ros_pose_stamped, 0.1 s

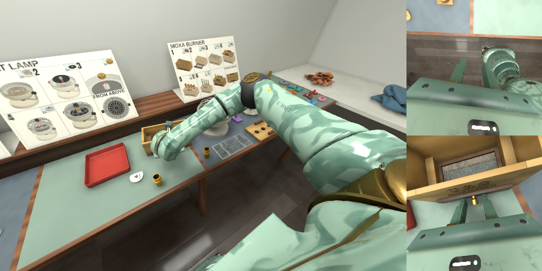R 568 -117 30, 57 -13 -81, -23 -97 -1, 34. L 385 365 259, 0 2 -100, -20 -98 -2, 38. Base. Head -32 45. Camera 166 -43 504, 61 -37 -70, -52 -85 0
right_pose: {position: {x: 0.5679, y: -0.1171, z: 0.0295}, orientation: {x: 0.945, y: -0.109, z: 0.306, w: 0.032}}
right_gripper: {position: 0.0344}
left_pose: {position: {x: 0.3848, y: 0.3650, z: 0.2595}, orientation: {x: -0.995, y: 0.102, z: 0.001, w: 0.008}}
left_gripper: {position: 0.0377}
base: {forward: 0.0000, left: 0.0000, turn_left: 0.000}
head: {pan: -0.551, tilt: 0.780}

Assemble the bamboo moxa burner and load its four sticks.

right_pose: {position: {x: 0.5649, y: -0.1162, z: 0.0321}, orientation: {x: 0.945, y: -0.109, z: 0.306, w: 0.033}}
left_pose: {position: {x: 0.3846, y: 0.3649, z: 0.2596}, orientation: {x: -0.995, y: 0.102, z: 0.001, w: 0.008}}
base: {forward: 0.0000, left: 0.0001, turn_left: 0.000}
head: {pan: -0.549, tilt: 0.780}
